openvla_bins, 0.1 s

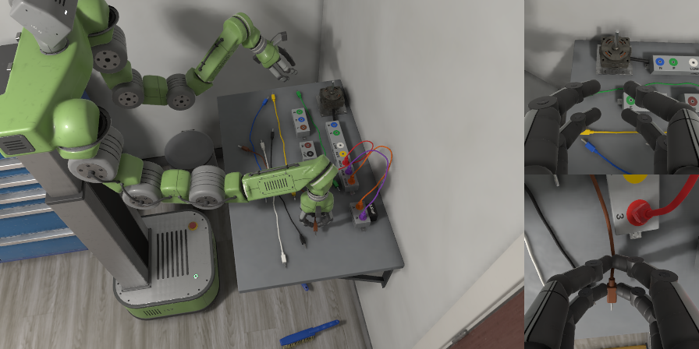R 163 137 1347, 5 57 82, 100 -3 -4, 0, tips 18 -4 146, 18 6 146, -18 11 146, -18 -11 145. L 93 -360 1515, 66 36 66, 13 81 -57, 24, tips 18 20 146, 18 -20 146, -18 -20 147, -18 20 147. Base. Camera 1246, -6 -56 -82

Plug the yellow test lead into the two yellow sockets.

125 126 124 128 126 126 0 128 128 128 128 128 128 128 128 128 128 128 128 128 128 128 128 128 128 50 128 128 128 128 128 128 128 128 128 128 128 128 128 128 128
